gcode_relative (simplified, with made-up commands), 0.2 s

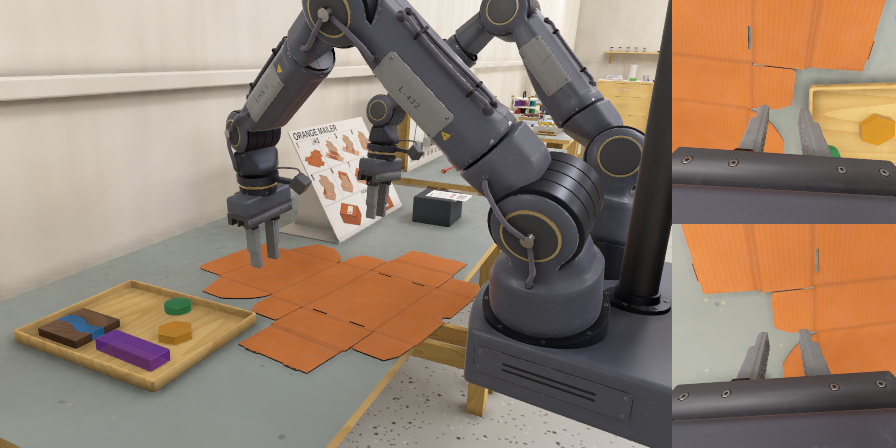R 530 -179 115, 0 10 -99, 0 99 10, 32. L 528 188 114, 0 -10 -99, 0 99 -10, 32. Base. Camera -119 885 462, 56 -78 -29, -81 -59 2

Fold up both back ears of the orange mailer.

T1 G91 G1 X-0.9 Y-0.3 Z-24.9
T2 G91 G1 X0.6 Y-0.6 Z-25.0
